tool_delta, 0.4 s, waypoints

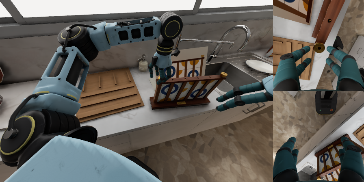R 305 227 117, 0 100 0, -85 0 52, 112, tips 19 -66 131, 19 66 131, -19 66 131, -19 -66 131. L 109 308 359, 0 100 0, 46 0 -89, 41, tips 19 28 131, 19 -29 131, -19 -28 131, -19 29 131. Base. Head 32 49. Camera 1480, 0 75 66, 100 0 0

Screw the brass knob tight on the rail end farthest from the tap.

R500499500500500500500i500500500m500500500 L504513506500500413501t500500500i500499500m500501500r500499500 B500500500
